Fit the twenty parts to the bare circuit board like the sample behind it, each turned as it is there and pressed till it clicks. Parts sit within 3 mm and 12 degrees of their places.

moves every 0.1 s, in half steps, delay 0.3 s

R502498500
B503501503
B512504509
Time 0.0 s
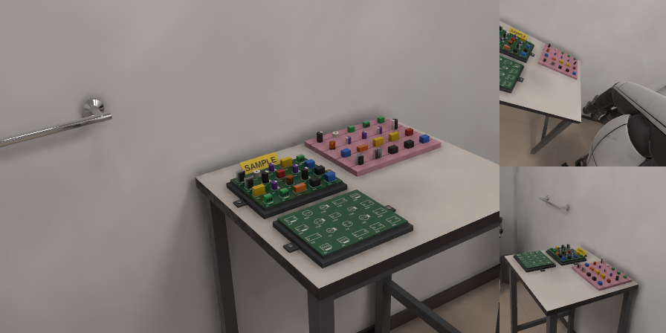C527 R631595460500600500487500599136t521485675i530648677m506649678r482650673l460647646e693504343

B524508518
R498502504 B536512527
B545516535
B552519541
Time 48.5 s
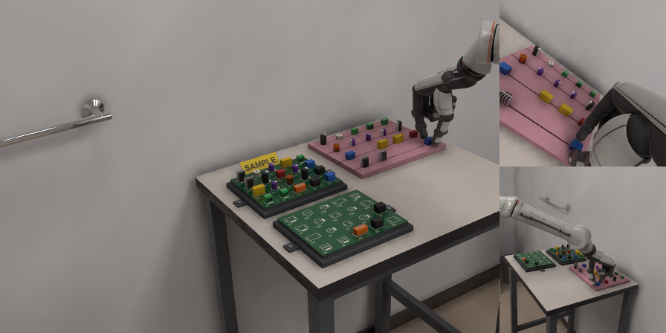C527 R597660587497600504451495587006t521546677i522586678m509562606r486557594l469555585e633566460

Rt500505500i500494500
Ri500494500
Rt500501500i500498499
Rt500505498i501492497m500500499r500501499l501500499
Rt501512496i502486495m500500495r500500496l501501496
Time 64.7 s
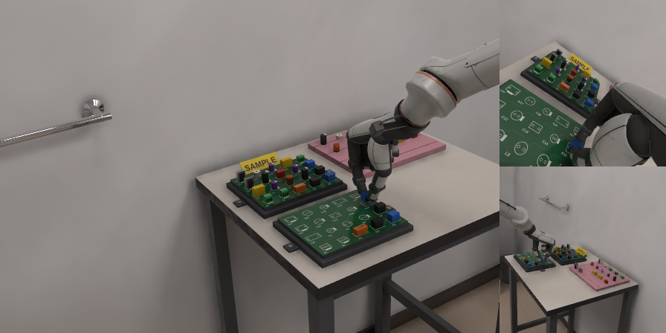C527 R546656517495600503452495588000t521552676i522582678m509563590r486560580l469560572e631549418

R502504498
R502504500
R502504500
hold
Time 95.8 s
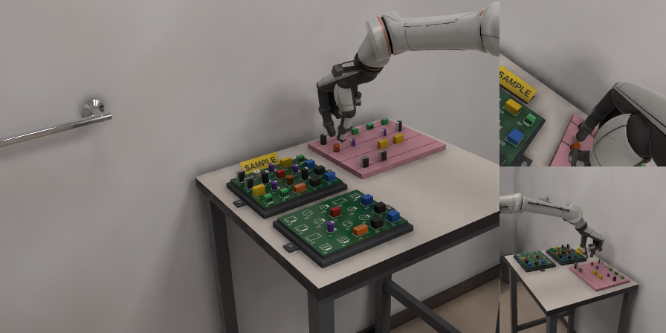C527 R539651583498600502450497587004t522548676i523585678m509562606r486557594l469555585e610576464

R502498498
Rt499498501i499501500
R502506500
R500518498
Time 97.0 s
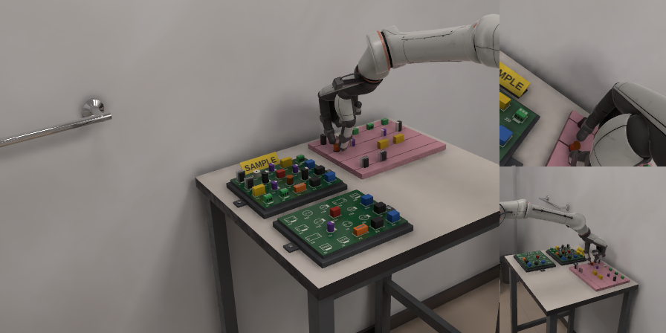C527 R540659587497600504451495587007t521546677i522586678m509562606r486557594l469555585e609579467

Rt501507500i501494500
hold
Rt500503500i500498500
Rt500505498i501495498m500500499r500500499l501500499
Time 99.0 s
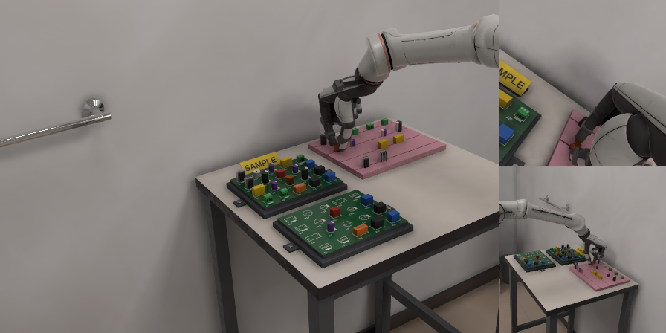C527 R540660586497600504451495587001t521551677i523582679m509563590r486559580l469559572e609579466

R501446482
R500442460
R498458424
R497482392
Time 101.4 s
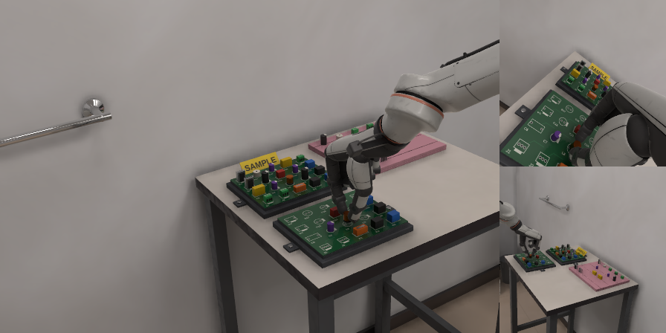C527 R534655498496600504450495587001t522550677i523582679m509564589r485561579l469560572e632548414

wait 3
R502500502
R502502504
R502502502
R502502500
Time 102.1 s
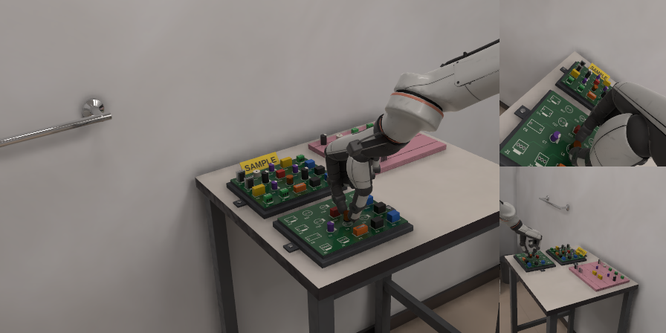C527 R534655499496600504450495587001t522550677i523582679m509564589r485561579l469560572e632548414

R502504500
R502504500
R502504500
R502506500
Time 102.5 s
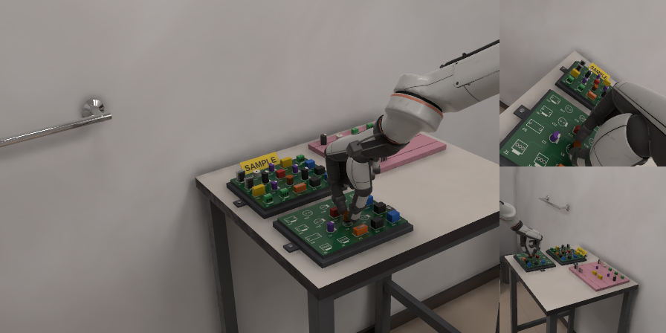C527 R534656499496600504450495587001t522550677i523582679m509564589r485561579l469560572e631548414

hold
hold
hold
hold
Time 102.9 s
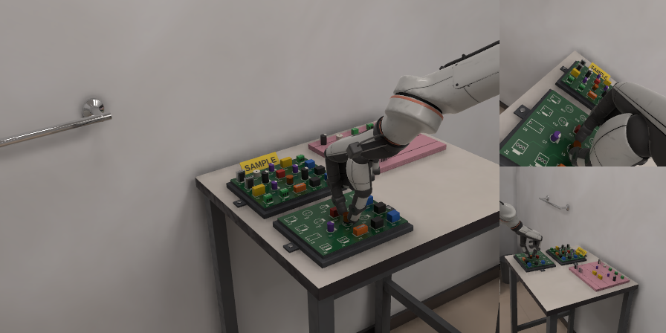C527 R534657499496600503450495587001t522550677i523582679m509564589r485561579l469560572e631548414

Rt503524492i503477491m500500502r500499502l501499502
R502500500t505539483i507462482
R502504500t506548477i509454475m500500501r500500501
R502508498m500500499r500501499
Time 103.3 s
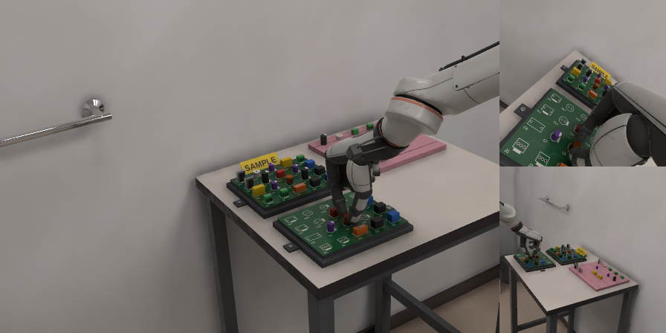C527 R534657499496600503450495587001t522550677i523582679m509564589r485561579l469560572e631548414

R504512498i510454475r500501498l500500499
R504516498
R504518498l500501499
R504522498
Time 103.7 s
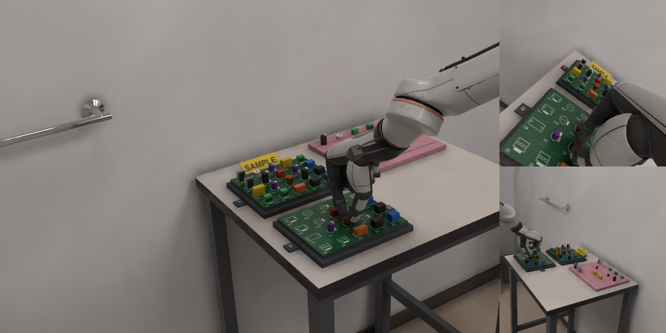C527 R534658499496600504450495586000t522552676i523581678m509564590r486561581l469559574e631548414

R504522498498502498500
hold
R502516498
R502508500
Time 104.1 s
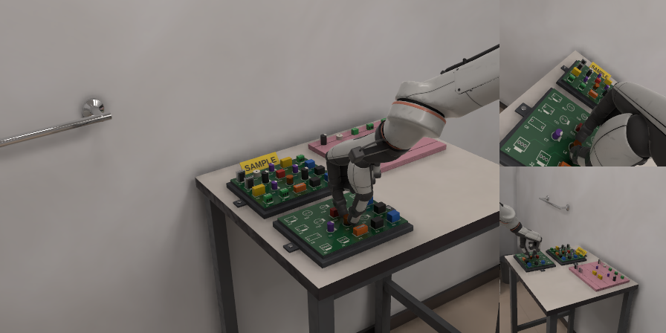C527 R534658499495600504450494586000t522553676i522582678m509564590r486561580l468560572e631548414

R502500502
R500494502
R500492502t506547477m500501499
Rt505543480i509458479
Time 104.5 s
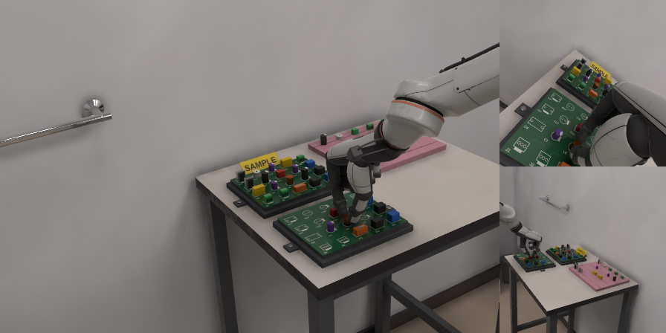C527 R534658499496600504451495587000t522552676i522582678m509564590r486561580l468560572e631548414

Rt506547476i510454475
hold
Rt504537484i507464483
R502496500t501513496i502487496
Rt500499500i500501500
R502498502t500499500i500501500
Rt500499500i500502500
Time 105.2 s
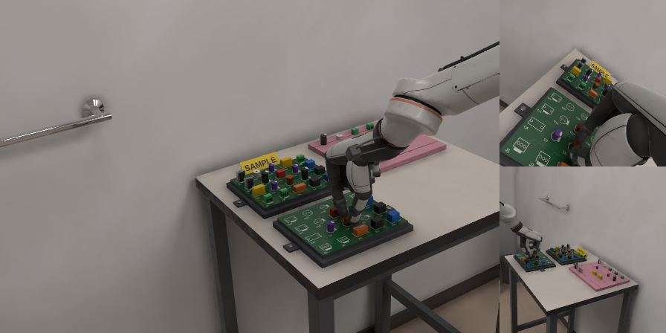C527 R534658499497600503451496587000t522552676i523581678m509565589r486561580l468560572e631548415

R502498500t500499500
Rt500498499i499504499
Rt500498499i499503500
R502496500t500499499i499501500
R502480502i500499500m500498504r500498503l501498503
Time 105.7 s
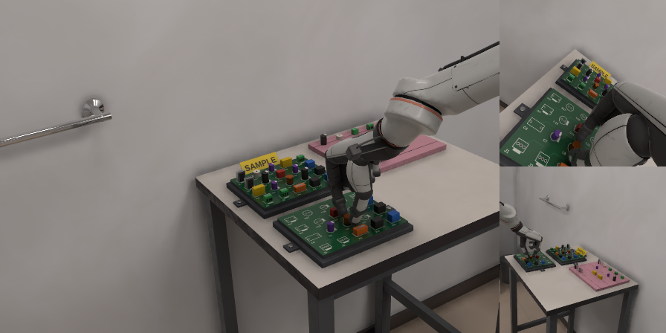C527 R534657499496600503451495587005t522548677i523584679m509565589r486561580l468560572e631548415

R506464508t500501501m500499505r500496505l500498504
R520466533m499498511r500497509l501497508
R531476565m499500507r500499505l501499505
R542488590t500501500r500500504
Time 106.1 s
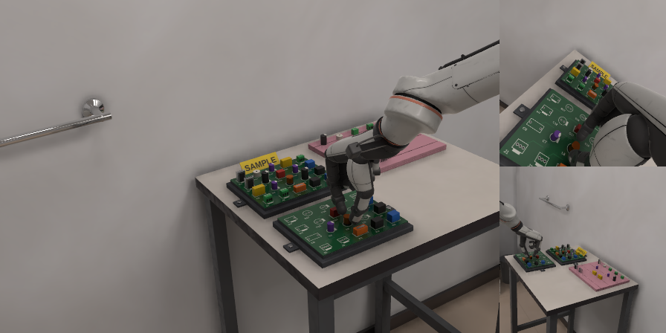C527 R534656499496600503451495587007t522547676i522586678m509564590r486560580l469559573e631548414

R551494606m500500503r500500503l501500502
R555498611m500500503r500499504l500500502
R555498611m500500503r500500503l500500502
R553498610m500500503r500500503l500500502
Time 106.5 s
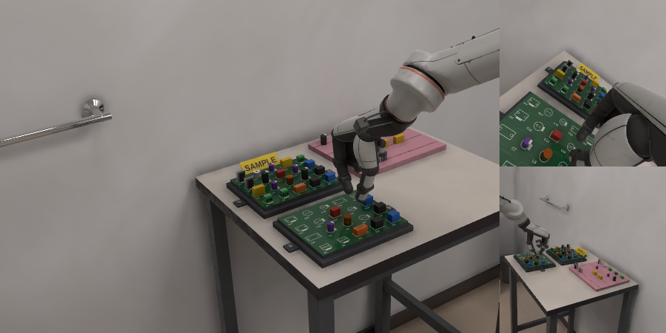C527 R540650512496600503451496587005t522547677i522585678m509562599r486557588l469557580e631548416

R555498611m500500503l501500502
R555500611504502500500
R555498613m500500502l501499501
R553498612
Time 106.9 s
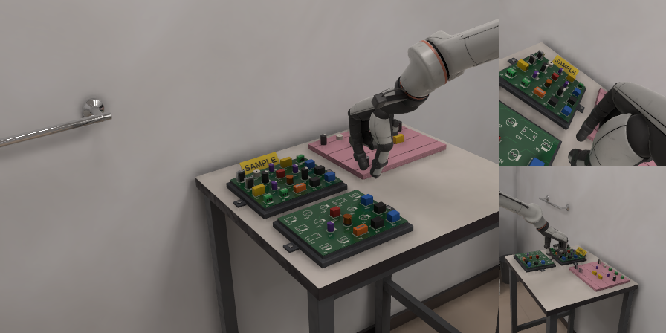C527 R551650536496600502450496587005t522548677i522585678m509562603r486557592l469557582e628551427

R553498612l500499501
R553498612
R551498606
R547498596
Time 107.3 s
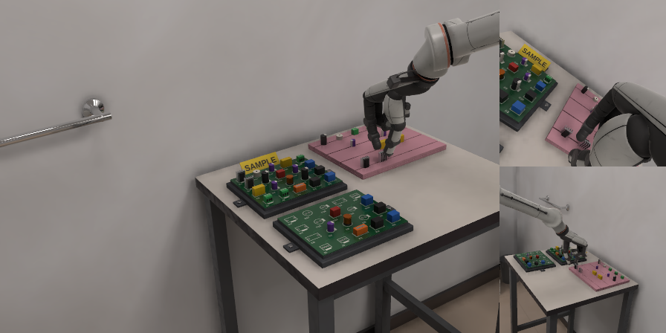C527 R563650560497600503451496587004t522548677i522585678m509562605r486557594l470556584e626556442

R540500580
R529498559
R518500539
R509498520
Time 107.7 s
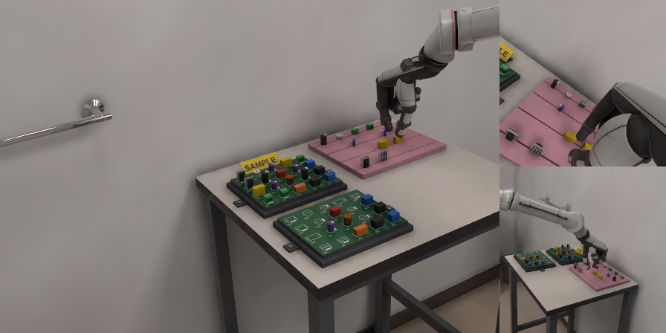C527 R575650583497600502451496587004t522548677i522585678m509562606r486557594l469555585e626565458

hold
hold
hold
R500498498502500498500
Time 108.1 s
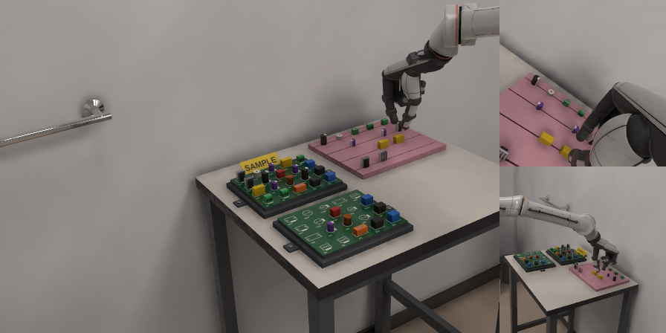C527 R580651593497600503451496587004t522548677i522585678m509562606r486557594l469555585e627571465

hold
R500506498
R502520498
R502530498500498500500
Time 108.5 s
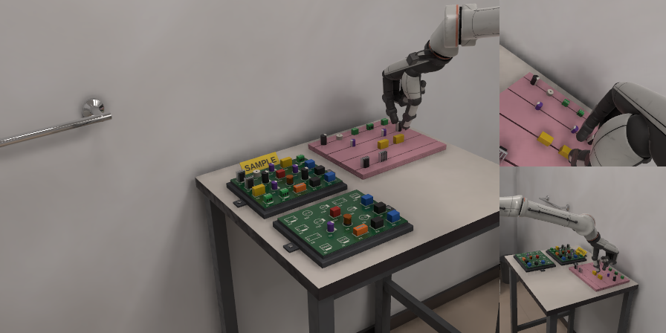C527 R580651593497600504451495587004t522548677i522585678m509562606r486557594l469555585e627571465

R502532498
R500528498
R500520498
R502510498
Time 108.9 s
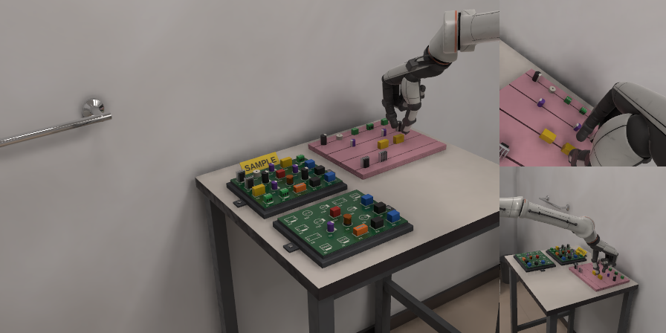C527 R580655593498600504450495587004t522548677i522585678m509562606r486557594l469555585e626571465

R502502498
hold
hold
Rt500506500i501496500
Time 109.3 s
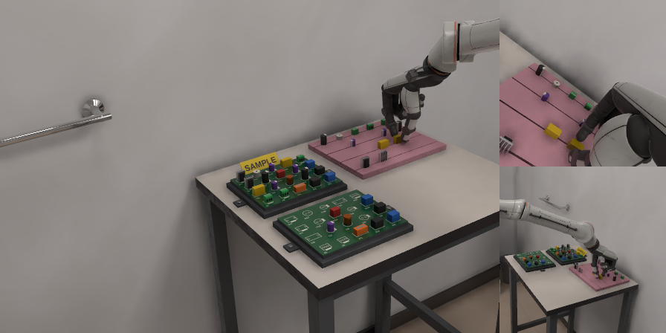C527 R580660593498600504450495587004t522548677i522585678m509562606r486557594l469555585e626572466

hold
Ri501496500
Rt500501499i500499499
Rt500507497i500493497m500500498r500500498l501500499
Rt501514495i502487495m500499495r500500496l501501496
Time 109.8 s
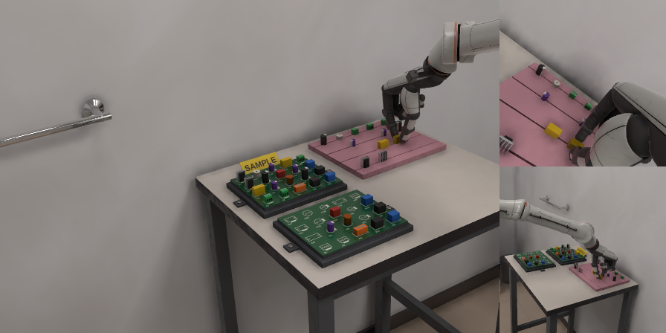C527 R580660593498600504450495587000t522552677i523583678m509562606r486557594l469555585e626572466

Rt502518494i503484495r500500496
Rm500500495r500500496l501501496
Rm500500495r500500496l501501496
Rr500501496
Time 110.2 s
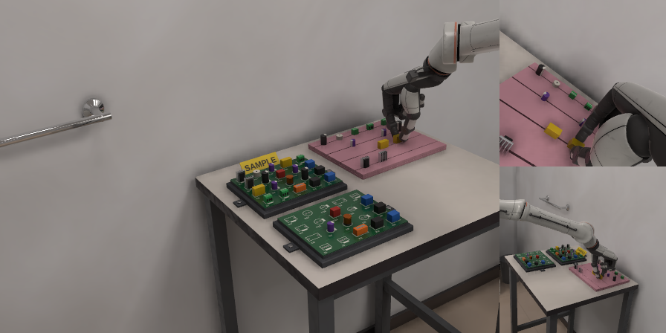C527 R580660593498600504450495587000t521553676i523581677m509562602r486557591l470556582e626572466

Rm500500496r500501496l500501497
Rm500500496r500501496l500501497
hold
Rm500500496r500501496l500501497
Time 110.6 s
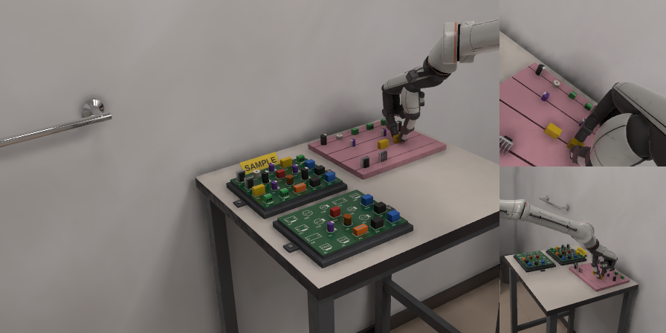C527 R580660593498600504450495587000t522554676i524581678m509562597r486557586l470557578e626572466

hold
R500500496t502516495m500501497r499502498l500501498
hold
Rm500502498r499502499
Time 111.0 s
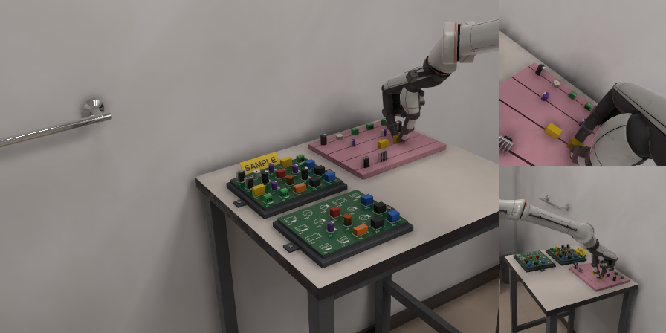C527 R580660593498600504450495587000t522554676i524581678m509562592r486558582l469558574e626572466

hold
hold
R500482498
R500464496
R493446484
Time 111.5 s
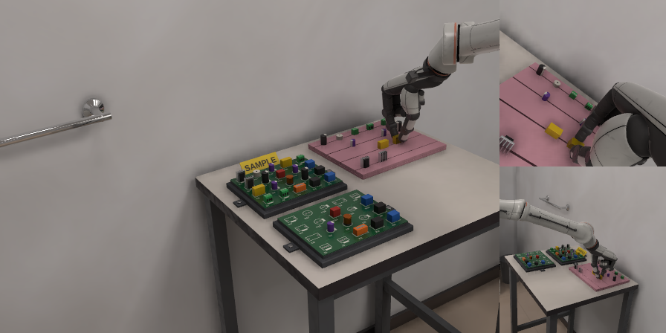C527 R579660593498600504450495587000t522554676i524581678m509564589r486560580l469559573e626572466

R480444467
R459460434500502500500
R443482407
R435496391498504500500
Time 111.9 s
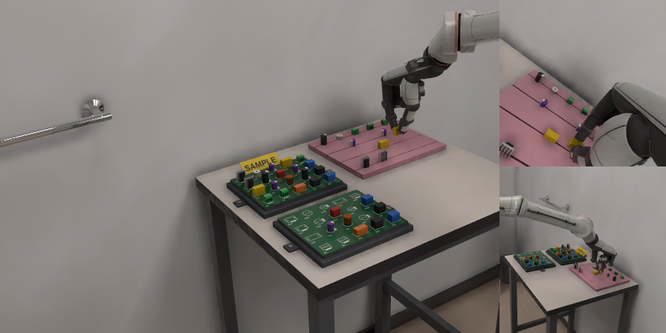C527 R578652591497600505450495587000t522554676i524581678m509564589r486560580l469559573e626570464

R435498393
R435498393498502500500
R435498393498502500500
R435500391498502498500
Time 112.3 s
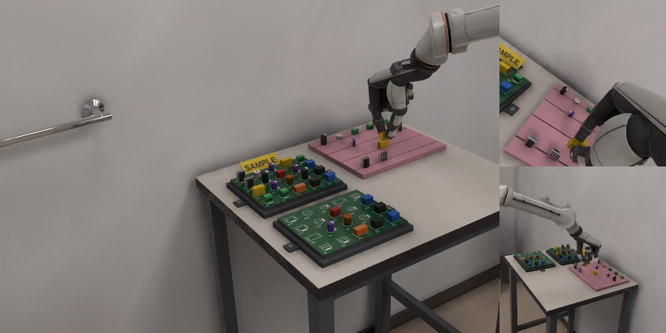C527 R565648571497600505453494588000t522554676i524581678m509564589r486560580l469559573e625561450

R437500393498502498500
R435500393498502500500
R437498395498502500500
R443500407498502500500
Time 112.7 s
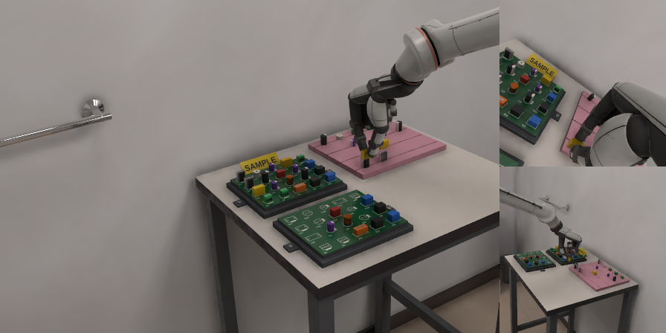C527 R551648549497600505454494589000t522554676i524581678m509564589r486560580l469559573e624554436

R450504418498502500500
R465518444
R482532467
R493534484
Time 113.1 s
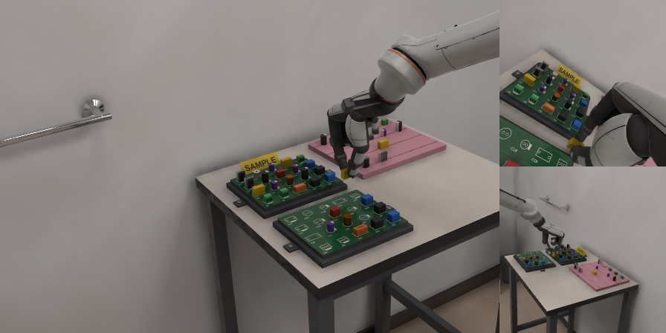C527 R537649528497600505456494590000t522554676i524581678m509564589r486560580l469559573e624551426

R498524494
R502510500
hold
hold
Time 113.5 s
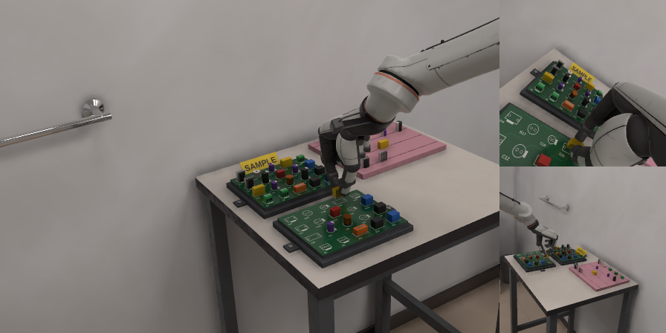C527 R533655521498600505456495590000t522554676i524581678m509564589r486560580l469559573e623551424

hold
hold
hold
R504498500
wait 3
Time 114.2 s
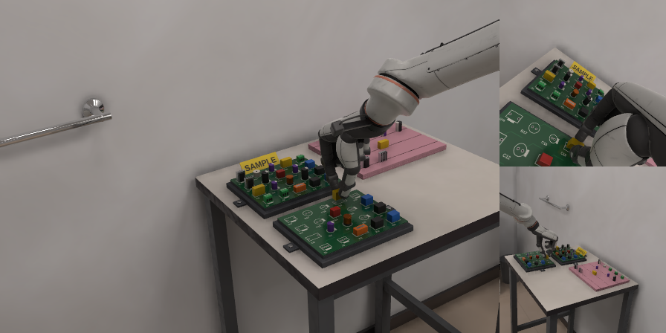C527 R533656521497600504456495590000t522554676i524581678m509564589r486560580l469559573e622551425

R502498500
Rt503515495i502484494r500501499
R502500500
R502502500
R502502500
R502502500
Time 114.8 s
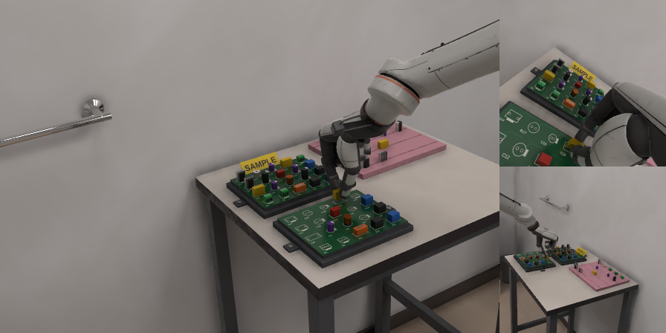C527 R533656521497600504456495590000t522554676i524581678m509564589r486561580l469559573e622551425

R502504500
R504504498
hold
R502500500
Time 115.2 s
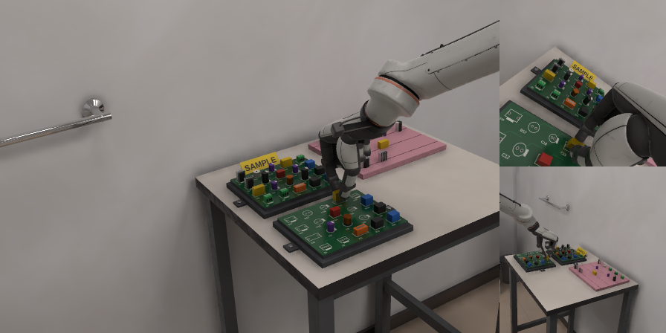C527 R533657521497600504456495590000t522554676i524581678m509564589r486561580l469559572e622552425

hold
hold
Rt503521492i503480492
Rt505535485i506466484m500499501r500500501l501500501
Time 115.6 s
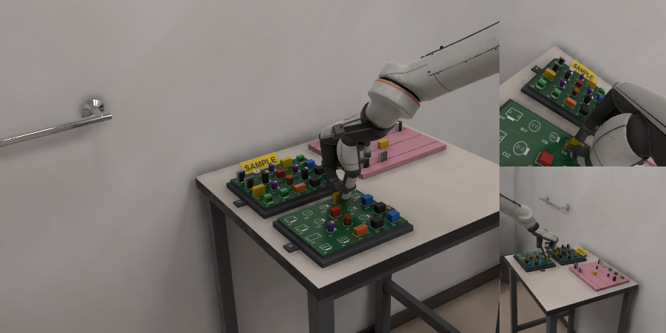C527 R533657521497600504456495590000t522553676i524581678m509564589r486561580l469559572e622552425

R502502498t506544478i508457477
R502506498t506545478
R504510498i509457477m500500499r500500499l500500499
R504514498m500501499
R504518498t507544478
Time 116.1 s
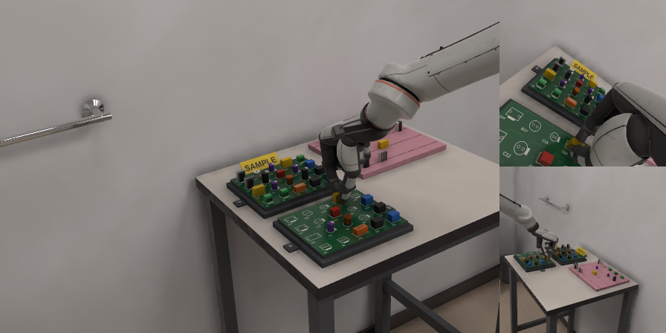C527 R533658521497600504456495590000t522554676i523580677m509563590r486561581l469559573e622552425

R506522496
R506524496
R506528496t505544478r499501499
hold
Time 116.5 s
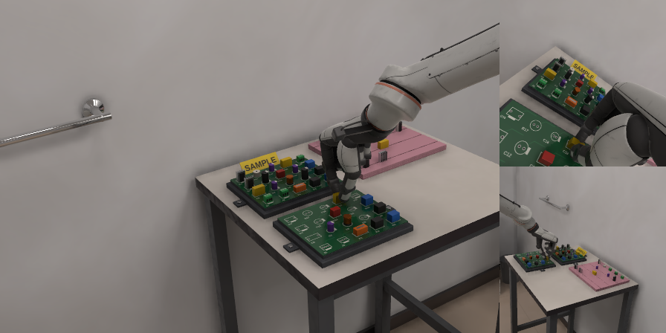C527 R533658521497600505456494590000t522555676i523581677m509564589r486560580l469559572e622552425

hold
R504520498
R504512500
R502502502
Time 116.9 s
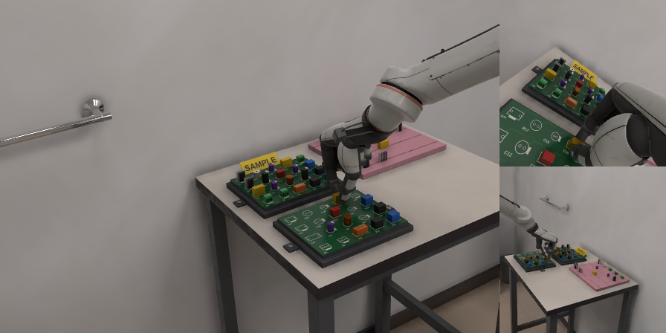C527 R533658521496600506456493590000t522555676i523581677m509564589r485561579l469559572e622551425

R502494502
R502492502
hold
hold
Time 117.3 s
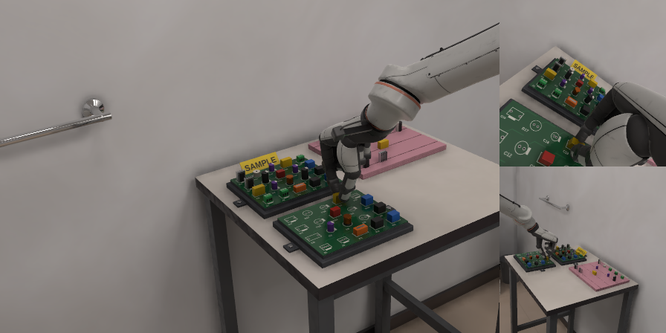C527 R533658521497600504456495590000t522555676i523581677m509564589r485561579l469559572e622552425

Rt502524491i504477491
R502496502t500501500i500499500
Rt500499500i500501500
Rt500499500i500502500
Rt500499499i500502499
Rt500499499i500503500
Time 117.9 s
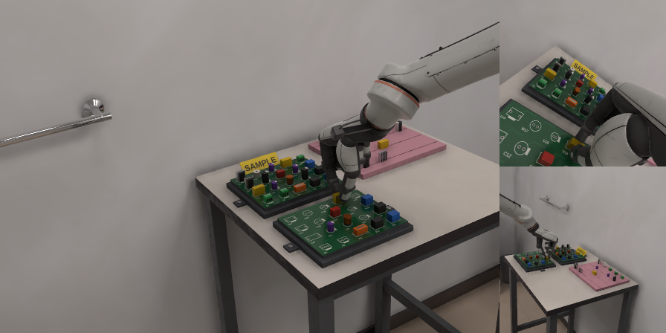C527 R533658521497600504456495590000t522553677i523581678m509564589r485561579l469559572e622552425

R504494500i500502500
R504480502i499500500
R506464508500502500500i500498500
R518464535500506500500t500498500i500499500m500500503r500499502l500499502
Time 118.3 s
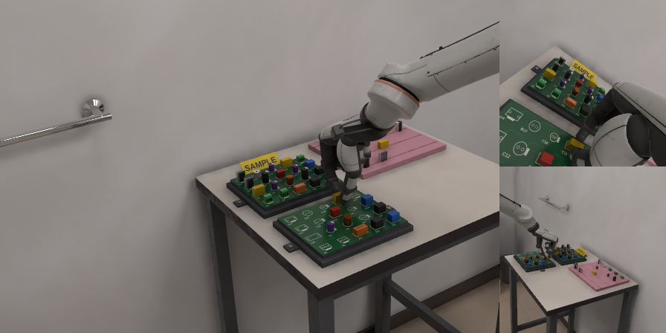C527 R533658521497600504456495590003t522550676i523584677m509564589r485561579l469559572e622552425

R531476565500510500500m500498509r501495505l501496504
R544490592500514500500t499498501i499501501m500499506r501497509l500499506
R551496608500518500500m499499509r501499505l501497506
R553498614500518500500m499501505r500500504l501499508
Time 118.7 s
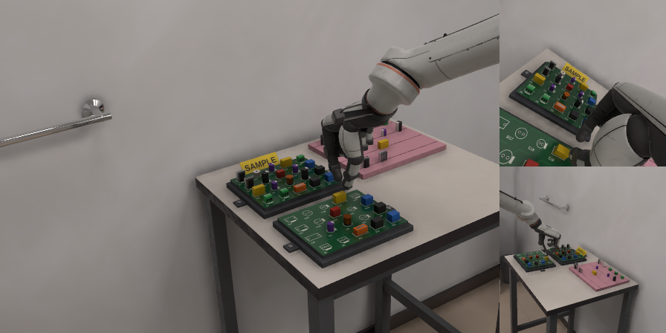C527 R536651527497600505459495591003t522549676i523584678m510564591r486560580l468559573e623551425

R553498614502518500500m499502505r499500503
R554498616504518500500m500500503l501500503
R553498614504518500500m500500503r500500503l501500502
R553496614502518500500r500500503
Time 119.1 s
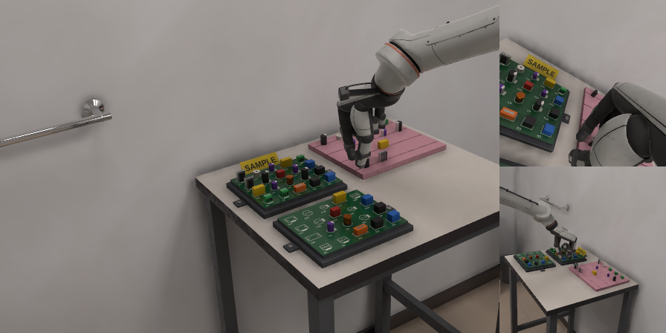C527 R547651550498600503470496595005t521548677i522585679m509563601r487557588l469555582e620555435

R553496614502520500500m500499502r500500503
R554498618504520500500r500500503
R551500612504518500500
R547498598504516500500m500500501r500500501
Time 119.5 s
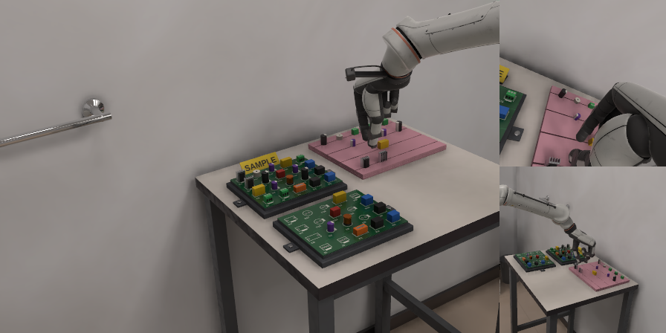C527 R558651574498600503484497599005t521548677i522585679m509563604r486557592l470555585e617562449

R540498582504514500500
R527500561504510500500
R518502541504508498500
R509500520
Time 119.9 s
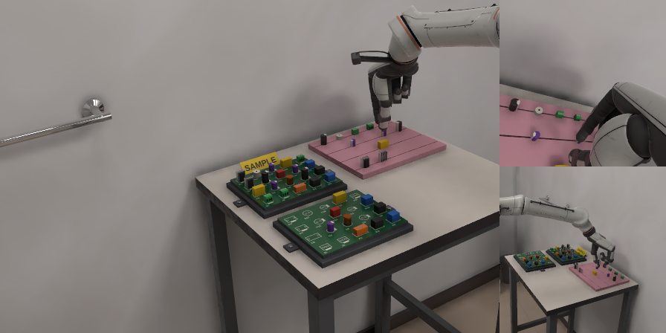C527 R569651597499600503496497600004t521548677i522585679m509562605r486557594l470555585e616574465

hold
R502498500
hold
R500502498
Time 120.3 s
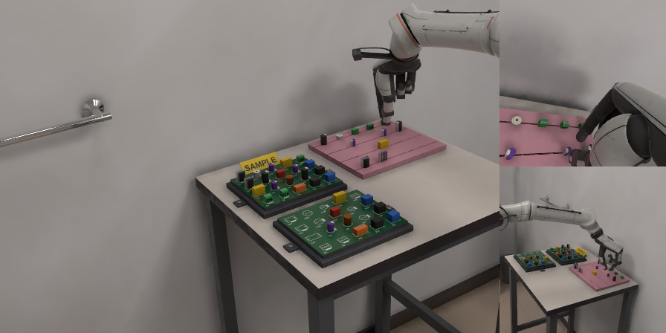C527 R573652605500600504501496600004t521548677i522585679m509562606r486557594l470555585e615582472

R500510498
R500518498
R502528498
R502530498
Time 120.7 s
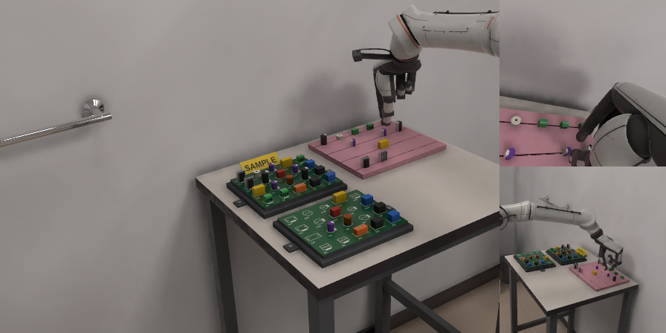C527 R573652605500600505501495600004t521548677i522585679m509562606r486557594l470555585e615582472

R502526498
R500516500
hold
hold
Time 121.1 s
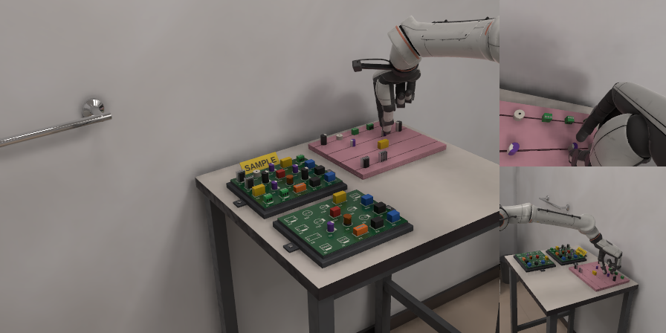C527 R573658605500600505501495600004t521548677i522585679m509562606r486557594l470555585e615583472

R502498498
R502498498t500505500i501494500
hold
Rt500505500i501493500
Rt500503499i500496498
